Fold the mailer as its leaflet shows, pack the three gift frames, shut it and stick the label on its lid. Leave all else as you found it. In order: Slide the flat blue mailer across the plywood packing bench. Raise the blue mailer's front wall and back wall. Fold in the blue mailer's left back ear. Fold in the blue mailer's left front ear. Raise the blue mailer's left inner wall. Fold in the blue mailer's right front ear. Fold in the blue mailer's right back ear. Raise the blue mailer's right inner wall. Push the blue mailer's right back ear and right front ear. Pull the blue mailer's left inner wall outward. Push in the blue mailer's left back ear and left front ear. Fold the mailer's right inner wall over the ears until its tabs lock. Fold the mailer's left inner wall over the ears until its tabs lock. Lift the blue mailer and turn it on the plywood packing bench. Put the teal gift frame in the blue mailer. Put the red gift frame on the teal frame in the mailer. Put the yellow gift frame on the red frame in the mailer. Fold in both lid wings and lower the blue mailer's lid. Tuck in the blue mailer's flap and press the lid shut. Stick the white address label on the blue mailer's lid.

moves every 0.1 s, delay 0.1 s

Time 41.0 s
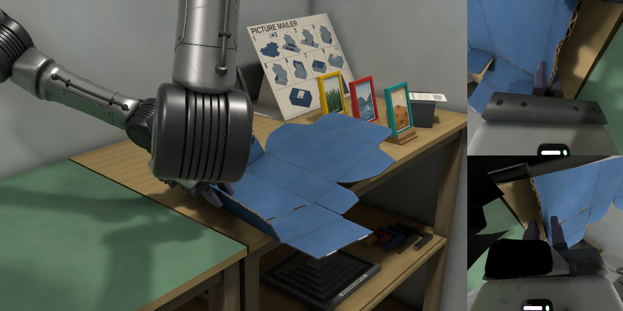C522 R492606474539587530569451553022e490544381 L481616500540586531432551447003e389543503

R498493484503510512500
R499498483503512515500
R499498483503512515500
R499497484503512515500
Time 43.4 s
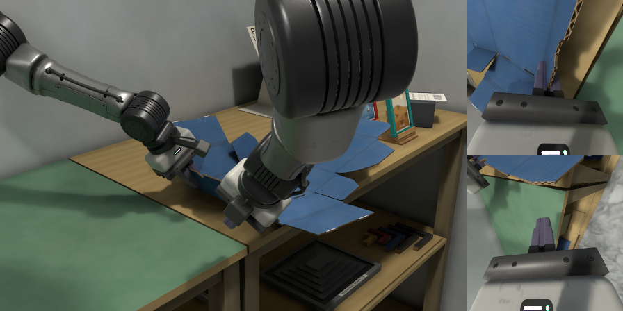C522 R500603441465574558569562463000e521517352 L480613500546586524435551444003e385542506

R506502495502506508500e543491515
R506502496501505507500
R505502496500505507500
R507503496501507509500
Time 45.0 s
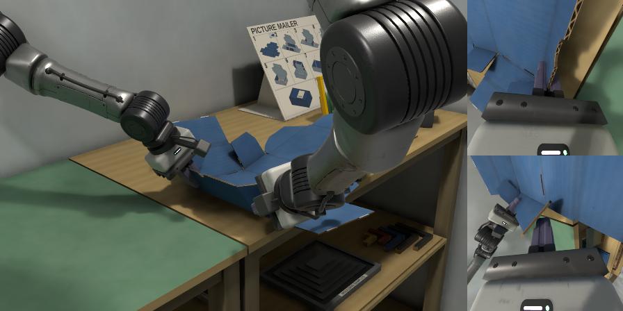C522 R512605461461557572535582454000e540525369 L480613500546586524435551443003e385542506

R513496542e540503542
R512499538e534503541
R497502527e524503535
R489503511
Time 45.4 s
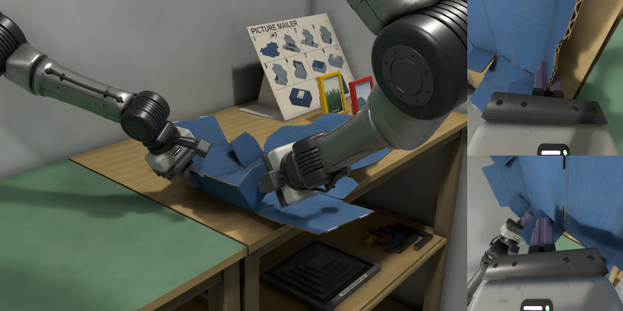C522 R516603476461557572535582455000e552526381 L480613500546586524435551443003e385542505

R496499500
R509494486
R520489473
R527489465
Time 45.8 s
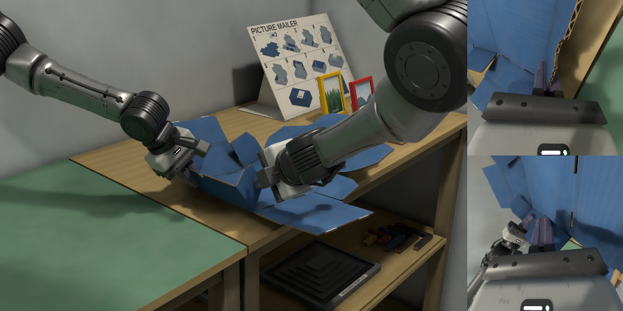C522 R515602475460557572535582455000e552524378 L480613500546586524435551444003e385542506

R533492467
R536499480499501499500
R538506495498501497500
R541512508498502496500
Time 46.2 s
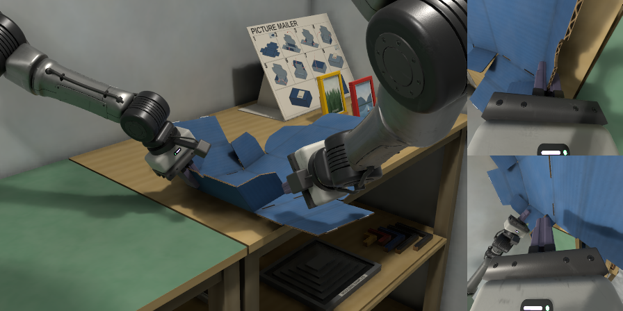C522 R527600464461558572535581454000e546520369 L480613500546586524435551443003e385542506

R544516515497502496500e514506521
R544517518497502495500
R545516519497502495500
R532512513497502497500
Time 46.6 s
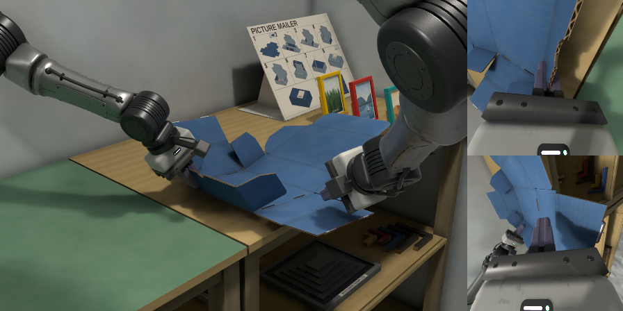C522 R548606470467563570539577450000e552524379 L480613500546586524435551444003e385542506

R516506506498501498500
hold
hold
hold
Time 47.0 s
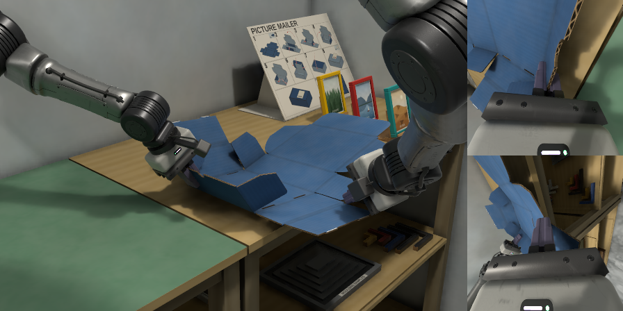C522 R554609472469565569541575447000e553524381 L480613500546586524435551444003e385542506

hold
hold
L499501499
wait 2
L500501499
hold
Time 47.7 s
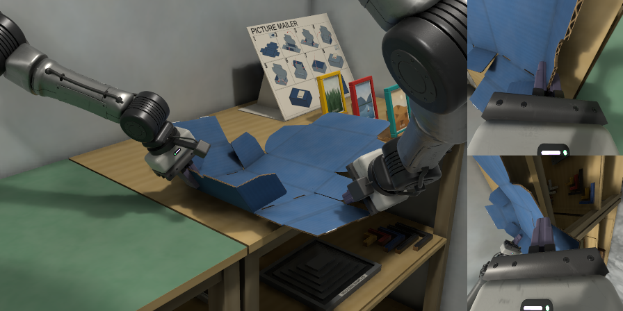C522 R554609472469565569541575447000e554524381 L480613500546586524435551444003e385542505

R503502501
R516509508499501499500
R529517516498501498500
R530522522499501498500
R520523523499500498500
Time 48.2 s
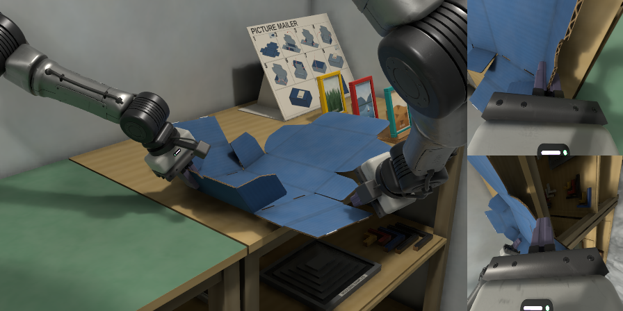C522 R562614476471567568541573446000e553530390 L480613500546586524435551443003e385542505

R501517524
R487505524500500500500
R481488516501501501500e507495500
R481475508502501501500e513486488
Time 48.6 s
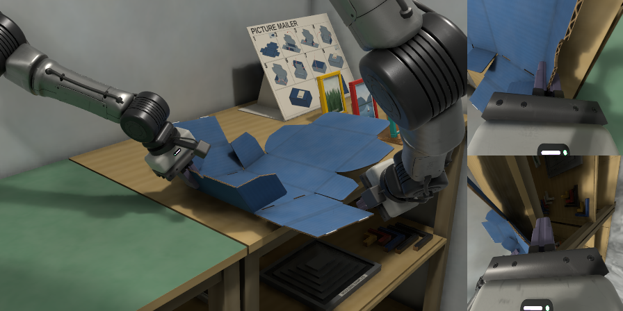C522 R563619485472567568542573446000e552534397 L480613500546586524435551444003e385542505

R480467503504501502500e512483482
R475466505506500504500e506488483
R474474511507500505500e498497490
R479483517506500505500e494505501
